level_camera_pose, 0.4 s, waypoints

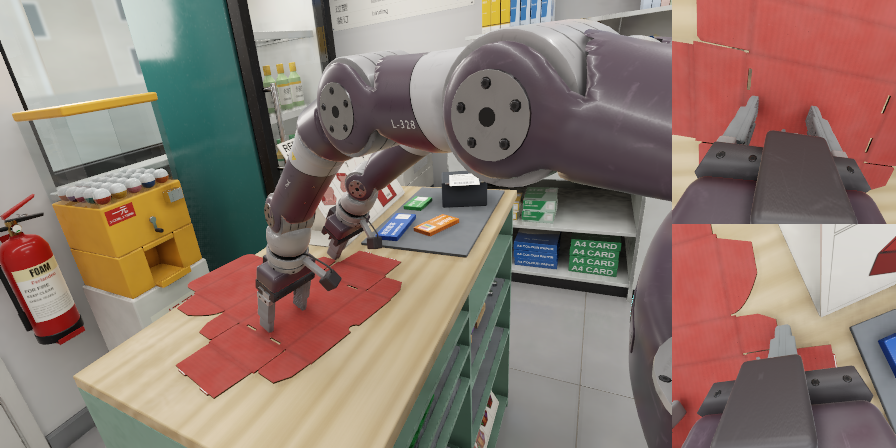R -60 410 859, -39 83 39, 70 -1 72, 0. L -154 413 638, -24 94 22, 68 0 73, 70. Base. Camera 432, -5 37 93, 99 14 0
R485602465461583539570499572000 L462603410476594522568500573070 B500500500

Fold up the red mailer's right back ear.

R482594462461585535570503571000 L462605409476594522568501573070
